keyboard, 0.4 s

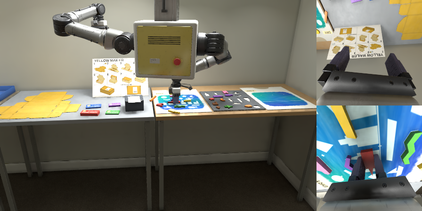R 117 589 1607, 0 100 0, 8 0 -100, 26. L -398 166 1734, 0 100 0, -98 0 18, 94. Base. Camera 613, 0 36 93, 100 1 0

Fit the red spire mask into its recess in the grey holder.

R> d1 r16 x6
